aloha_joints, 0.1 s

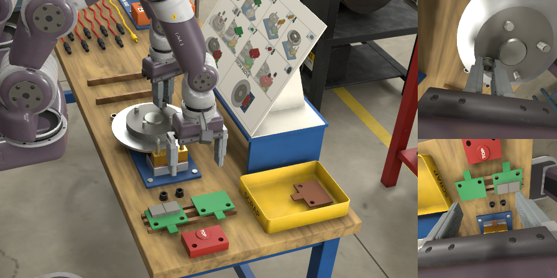R joints 16 19 23 114 0 23 -103, 373 -279 161, 0 0 -100, -100 5 0, 94. L joints -22 31 29 94 0 26 126, 422 46 109, 0 0 -100, -97 -24 0, 18. Torso joints 753. Base. Camera -112 -1325 1070, 35 72 -59, 91 -40 6
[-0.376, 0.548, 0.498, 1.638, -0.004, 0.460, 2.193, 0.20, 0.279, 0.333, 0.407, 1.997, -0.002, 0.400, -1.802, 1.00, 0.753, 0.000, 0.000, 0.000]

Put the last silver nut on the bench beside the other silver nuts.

[-0.371, 0.509, 0.487, 1.660, -0.004, 0.488, 2.157, 0.01, 0.279, 0.332, 0.407, 1.998, -0.002, 0.400, -1.802, 1.00, 0.753, 0.000, 0.000, 0.000]
